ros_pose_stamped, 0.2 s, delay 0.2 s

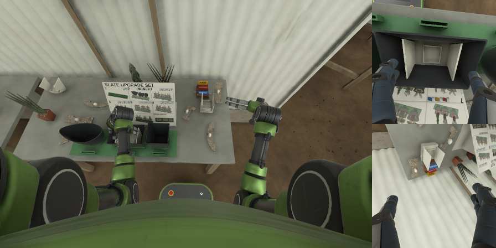R 565 -272 292, 68 45 -58, -24 88 40, 126, tips 0 -81 142, 12 80 143, -12 80 143. L 447 367 134, 2 2 -100, 1 100 2, 126, tips 0 79 143, 12 -77 145, -12 -77 145. Base. Camera 94 1 997, 43 1 -90, 2 -100 0
right_pose: {position: {x: 0.5646, y: -0.2717, z: 0.2925}, orientation: {x: -0.029, y: 0.890, z: 0.239, w: 0.388}}
right_gripper: {position: 0.1261}
right_thumb: {thumb_x: 0.0000, thumb_y: -0.0812, thumb_z: 0.1423}
right_index: {index_x: 0.0115, index_y: 0.0805, index_z: 0.1431}
right_middle: {middle_x: -0.0115, middle_y: 0.0801, middle_z: 0.1431}
left_pose: {position: {x: 0.4467, y: 0.3669, z: 0.1345}, orientation: {x: 0.005, y: 1.000, z: 0.009, w: 0.011}}
left_gripper: {position: 0.1261}
left_thumb: {thumb_x: 0.0000, thumb_y: 0.0788, thumb_z: 0.1433}
left_index: {index_x: 0.0115, index_y: -0.0768, index_z: 0.1450}
left_middle: {middle_x: -0.0115, middle_y: -0.0768, middle_z: 0.1449}
base: {forward: 0.0000, left: 0.0000, turn_left: 0.000}

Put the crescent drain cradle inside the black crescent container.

right_pose: {position: {x: 0.5650, y: -0.2717, z: 0.2922}, orientation: {x: -0.029, y: 0.890, z: 0.239, w: 0.388}}
right_gripper: {position: 0.1257}
right_thumb: {thumb_x: 0.0000, thumb_y: -0.0811, thumb_z: 0.1423}
right_index: {index_x: 0.0115, index_y: 0.0812, index_z: 0.1428}
right_middle: {middle_x: -0.0115, middle_y: 0.0800, middle_z: 0.1431}
left_pose: {position: {x: 0.4683, y: 0.4475, z: 0.1921}, orientation: {x: 0.050, y: 0.999, z: 0.022, w: 0.006}}
left_thumb: {thumb_x: 0.0000, thumb_y: 0.0793, thumb_z: 0.1432}
left_index: {index_x: 0.0115, index_y: -0.0776, index_z: 0.1444}
left_middle: {middle_x: -0.0115, middle_y: -0.0775, middle_z: 0.1445}
base: {forward: 0.0001, left: 0.0000, turn_left: 0.000}
